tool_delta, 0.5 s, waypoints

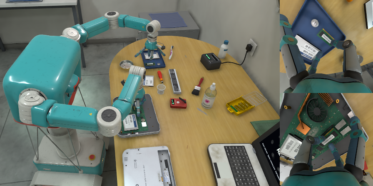R 6 886 831, 0 100 1, 99 0 16, 17, tips 0 -13 123, 76 0 122, 0 17 123, -76 0 122. L 92 868 1244, -3 100 -3, 16 -2 -99, 36, tips 0 25 123, 97 0 108, 0 -24 123, -96 0 109. Base. Camera 1674, 2 69 72, 100 -3 0

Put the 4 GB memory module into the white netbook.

R501500507500500500485t500507496i502500499m500489495r499500499 L500500500500500500501t500501500i500500500m500501499r501500500 B500500500
